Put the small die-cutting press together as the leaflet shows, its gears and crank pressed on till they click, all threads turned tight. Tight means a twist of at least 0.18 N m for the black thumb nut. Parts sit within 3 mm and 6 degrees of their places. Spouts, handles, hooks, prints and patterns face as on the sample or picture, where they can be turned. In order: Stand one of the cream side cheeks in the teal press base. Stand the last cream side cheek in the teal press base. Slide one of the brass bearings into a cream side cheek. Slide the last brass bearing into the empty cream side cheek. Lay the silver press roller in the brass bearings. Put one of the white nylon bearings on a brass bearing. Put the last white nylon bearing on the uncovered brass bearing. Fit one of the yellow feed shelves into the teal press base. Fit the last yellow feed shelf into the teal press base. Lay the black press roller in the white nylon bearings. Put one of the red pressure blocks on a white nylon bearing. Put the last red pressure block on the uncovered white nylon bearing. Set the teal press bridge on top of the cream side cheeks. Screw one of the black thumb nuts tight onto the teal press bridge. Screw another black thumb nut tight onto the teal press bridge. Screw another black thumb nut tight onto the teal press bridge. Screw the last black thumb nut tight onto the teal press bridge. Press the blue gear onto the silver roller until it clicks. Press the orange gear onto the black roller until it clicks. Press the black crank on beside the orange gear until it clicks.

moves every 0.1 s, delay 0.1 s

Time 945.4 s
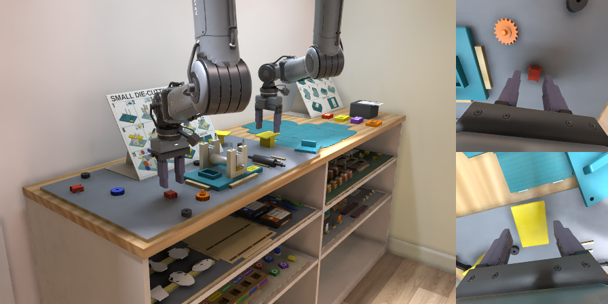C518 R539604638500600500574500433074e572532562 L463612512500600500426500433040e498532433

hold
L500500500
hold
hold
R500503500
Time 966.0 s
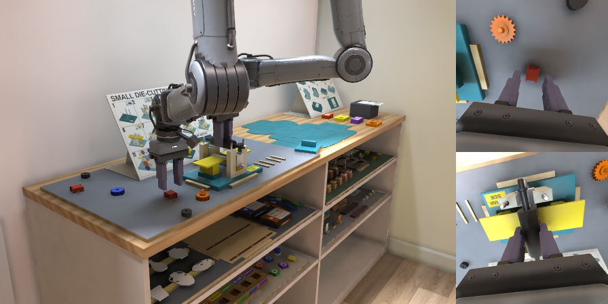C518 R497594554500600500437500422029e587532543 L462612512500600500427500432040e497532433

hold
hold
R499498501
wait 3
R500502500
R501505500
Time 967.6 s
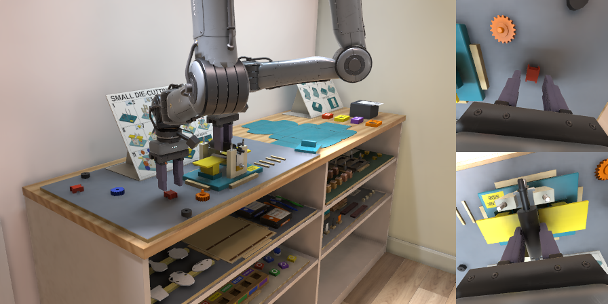C518 R497598554500600500437500422029e586532542 L462613512500600500427500432040e497532433

R500505501500501500512 L500510500501500500460
R500503500 L500506499
L500502499
hold
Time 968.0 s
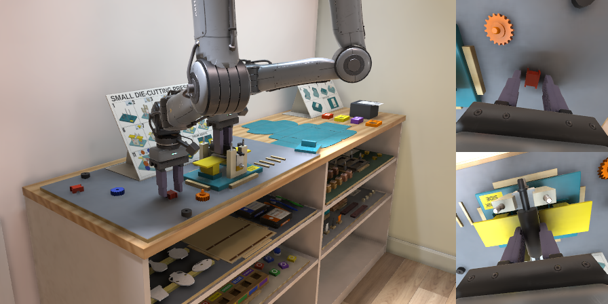C518 R497600554500600500437500423029e586532542 L462617512500600500427501432040e498532434

hold
hold
R500499501 L501499500500501500500
R500492500 L506494499500506500500
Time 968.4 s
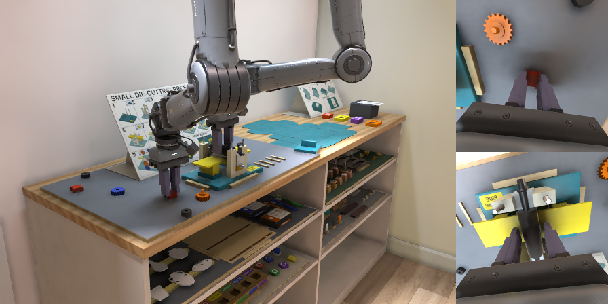C518 R497600554500600500437500423041e586532542 L462617512500600501426501432022e498532434

R502483500500499500497 L512488497500513500500
R509473502502497499500 L522478494499524500500
R517467504504494498500 L532470492499533500500
R531475508506491499500 L537466491500538500500
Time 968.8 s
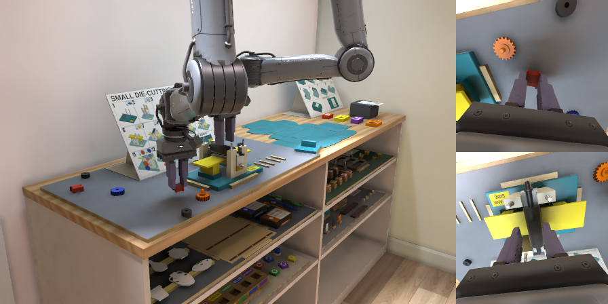C518 R500591555500600503439502421038e589531545 L470610510500600500411500455022e497531429

R544488511507490500500 L538464490500540500500
R551499514506492502500 L539464490500540499500
R549506516505494504500 L538464491499540499500
R546510516503497506500 L537466491499540500500
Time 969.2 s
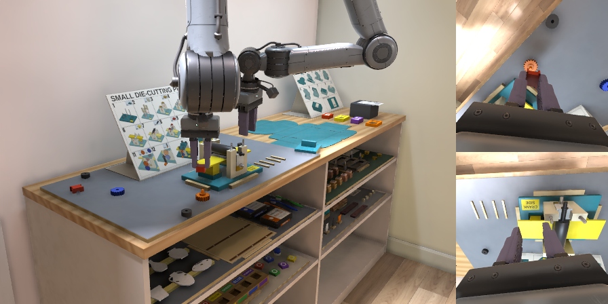C518 R519586560498599512450509414038e607523555 L486594506500600500401500513022e494528418

R543512518501499508500 L535469492500537500500
R542514518500501509500e534470432 L526478493500528500500
R543514520499501508500e520474444 L517488495500518500500
R542513525498499507500e508482458 L508495500500509500500
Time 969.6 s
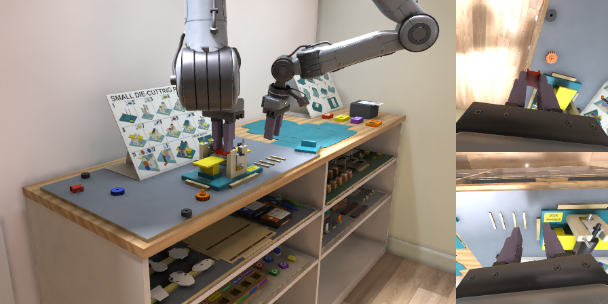C518 R535591566487598513450505413038e626510537 L498583503500600500417500556022e494527414

R543514523497497506500e505488477
R543515523496495504500
R542515526496493502500 L500500501500500500500
R539516527497491501500
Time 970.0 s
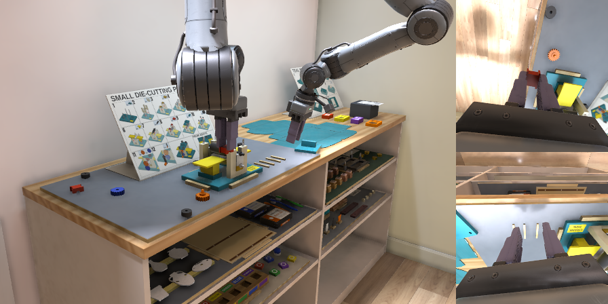C518 R554597577478597508454497411038e630504528 L501582503500600500422500562022e494527414

R536518527498491500500 L500500500
R525517521499494500500
R514515513500497501500
R506510505
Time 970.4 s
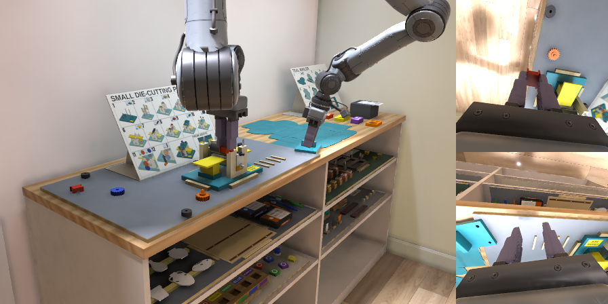C518 R569605589476597502465493407038e633502539 L501582503500600500422500562022e494527414

hold
R500500500
hold
hold
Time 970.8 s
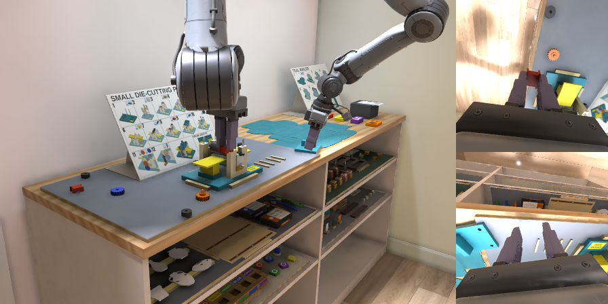C518 R570607590476597502466493406038e633502540 L501582503500600500422500562022e494527414

hold
B501497500
B505489500
B512477500
B519465500
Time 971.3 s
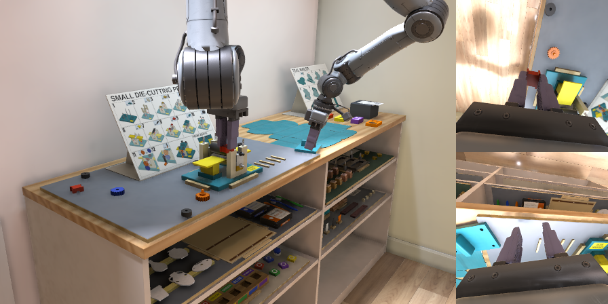C518 R571607592476597502466493406038e634502542 L501582506500600500422500562022e495527416

B524455499
B526450499
B526449500
B524453500
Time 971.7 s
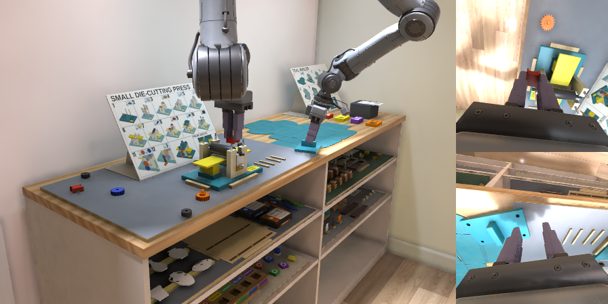C518 R575607612476597502465494406038e637502562 L505582525500600500422500562022e498527436

B521461500
B515472500
B508485500
hold
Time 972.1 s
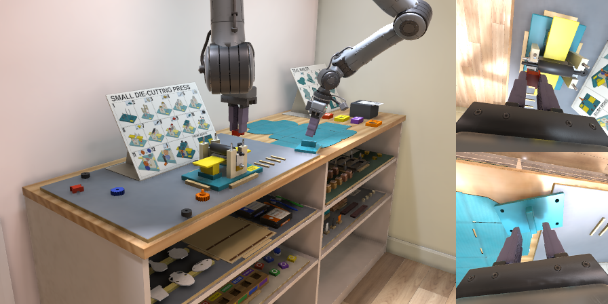C518 R579607632476597502465494406038e641502581 L509582545500600500422500562022e502527456

hold
hold
hold
hold
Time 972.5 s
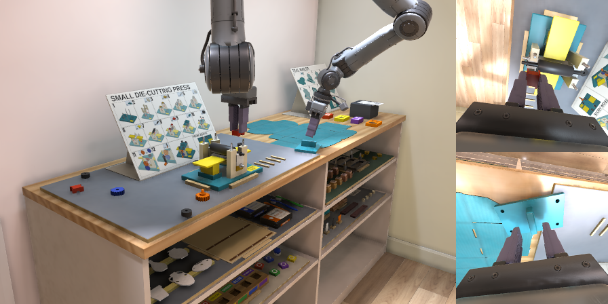C518 R579607632476597502465493406038e642502582 L509582546500600500422500562022e502527457

hold
R499499500 L499508499
R498498499 L499516499
R498501499 L498519499
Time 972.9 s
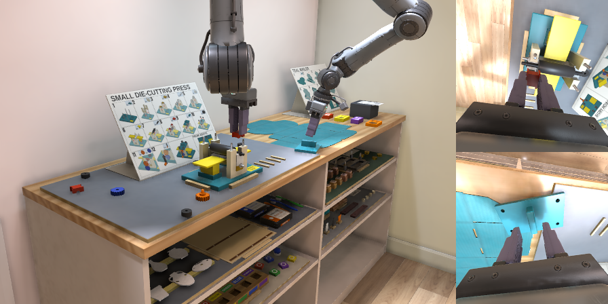C518 R579607632476597502465493406038e642502582 L509584546500600500422500562022e502527457

R499504499 L498517499
L499510500
R500501500 L500503500
hold
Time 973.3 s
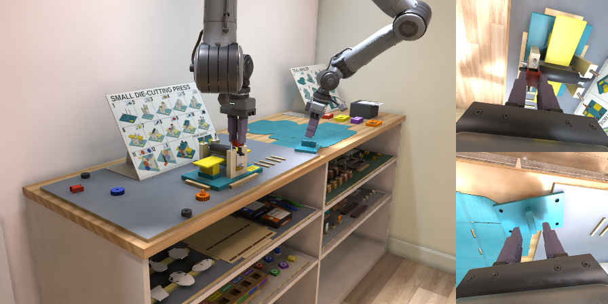C518 R578607632476597502465493406038e641503582 L508590545500600500422500562022e497527457

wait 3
R500500499
L499500499
hold
hold
